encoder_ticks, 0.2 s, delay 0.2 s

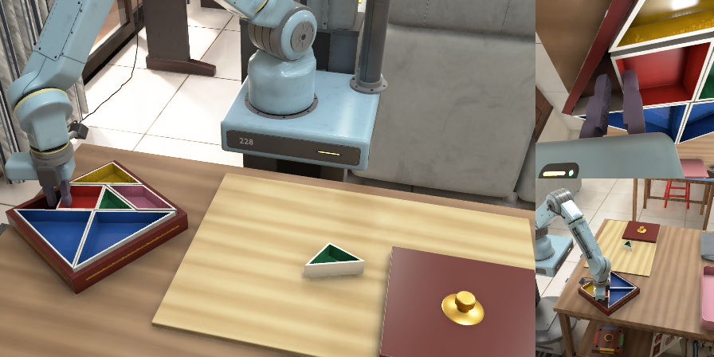R joints 34 44 3 97 -16 45 -54, 521 -289 38, 0 0 -100, -23 97 0, 15. Torso joints 483. Camera 1252 256 718, -78 -19 -60, -24 97 1
2437,2552,2085,3151,1871,2562,1431,15,483

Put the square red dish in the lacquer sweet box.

2436,2529,2085,3151,1865,2589,1423,15,483
